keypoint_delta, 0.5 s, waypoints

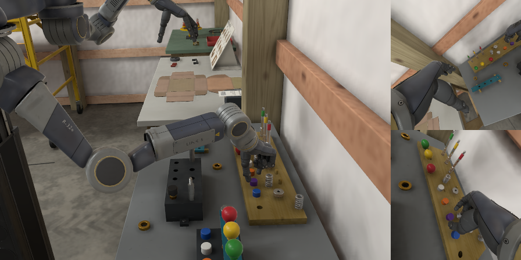R 143 542 840, 0 100 0, 71 0 71, 19, tips 15 23 125, 15 70 125, 6 43 74, -10 40 66, -21 39 60. L -71 226 1202, 0 100 0, -100 0 1, 96, tips 15 12 123, 21 -106 124, 4 -106 125, -13 -107 122, -28 -104 102. Base. Camera 598, -2 43 90, 100 4 0

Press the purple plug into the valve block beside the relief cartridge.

R501518500511500511489500489t500511500i500490501m500500500r500500500l500500500 L500500500500500500500500500
